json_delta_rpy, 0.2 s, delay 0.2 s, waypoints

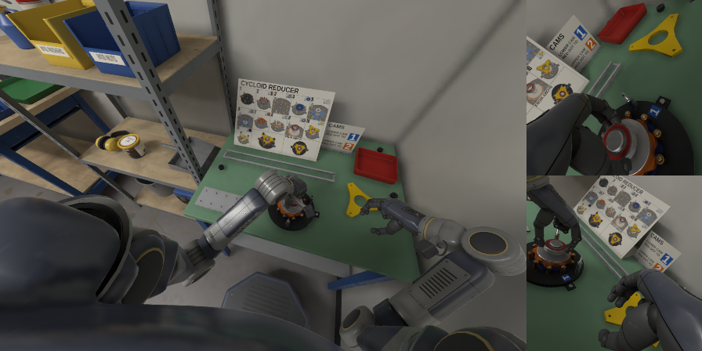R 389 -239 126, 3 26 -97, 86 48 16, 40, tips 15 20 125, 24 74 126, 6 74 126, -10 40 66, -22 39 60. L 428 -3 68, 0 0 -100, -89 45 0, 47, tips 15 -14 124, 24 -75 125, 7 -76 125, -10 -42 56, -22 -42 51. Base. Head 16 54. Camera 103 19 643, 56 16 -81, 28 -96 0

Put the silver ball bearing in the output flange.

{"right": {"position": {"x": 0.0, "y": 0.4, "z": 0.1}, "thumb": {"thumb_x": 0.0, "thumb_y": -0.6, "thumb_z": 0.0}, "middle": {"middle_x": 0.0, "middle_y": 0.4, "middle_z": 0.0}, "ring": {"ring_x": -0.1, "ring_y": 0.0, "ring_z": -0.2}, "little": {"little_x": 0.8, "little_y": 0.9, "little_z": -0.6}}, "left": {"position": {"x": -0.2, "y": -0.6, "z": -10.1}, "rotation": {"roll": 0.1, "pitch": 0.0, "yaw": 0.0}, "grip": 0.34, "thumb": {"thumb_x": 1.6, "thumb_y": -22.7, "thumb_z": -4.1}, "index": {"index_x": -1.4, "index_y": 12.1, "index_z": -2.2}, "middle": {"middle_x": -0.3, "middle_y": 11.3, "middle_z": -2.9}, "ring": {"ring_x": -0.1, "ring_y": -0.6, "ring_z": -0.1}, "little": {"little_x": 0.5, "little_y": 0.4, "little_z": 0.2}}, "base": {"forward": -0.3, "left": -0.1, "turn_left": 0.0}}
